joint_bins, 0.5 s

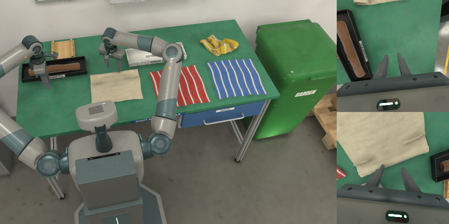R joints 123 24 -108 89 -68 83 -89, 649 -104 911, 14 0 -99, 50 86 7, 60. L joints 129 44 -100 103 -59 100 -30, 527 243 980, 0 0 -100, -100 0 0, 32. Torso joints 443. Base. Camera -653 -50 2195, 58 -18 -80, -23 -97 5

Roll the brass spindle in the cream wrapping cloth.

126 128 128 128 126 127 128 120 128 128 128 128 128 128 128 64 128 128 128 128
